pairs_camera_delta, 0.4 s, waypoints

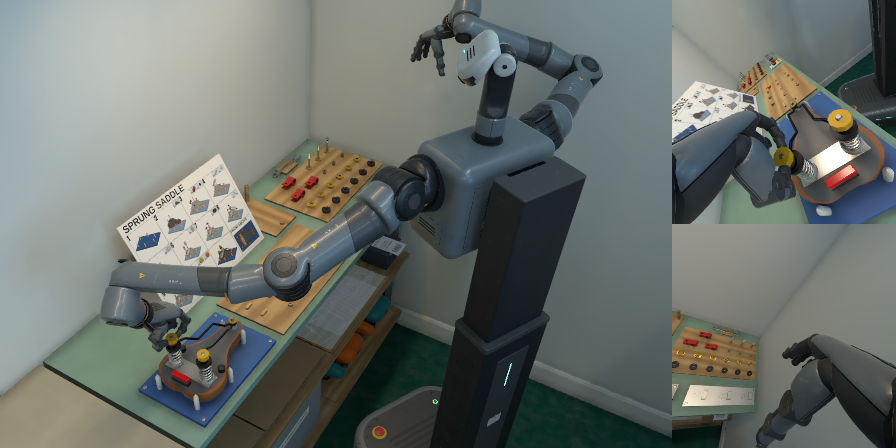R 274 -471 1890, -3 79 62, -54 -54 65, 96, tips 17 -13 122, 29 106 123, 6 107 125, -18 107 121. L -387 273 1504, -4 79 61, -46 53 -71, 10, tips 17 -28 107, 26 -64 108, 6 -45 64, -13 -42 57. Base. Camera 1287, 3 -79 -62

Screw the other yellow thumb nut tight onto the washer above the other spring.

R: position x=+0 y=+0 z=+0 rotation rx=-0.1 ry=+0.0 rz=+0.0 | L: position x=+2 y=-2 z=-1 rotation rx=-1.1 ry=+12.8 rz=+9.4 grip=+1 thumb thumb_x=+0 thumb_y=+2 thumb_z=+0 index index_x=+0 index_y=-1 index_z=+0 middle middle_x=+0 middle_y=+0 middle_z=+0 ring ring_x=+0 ring_y=+1 ring_z=+1 | base forward=+0 left=+0 turn_left=+0.0
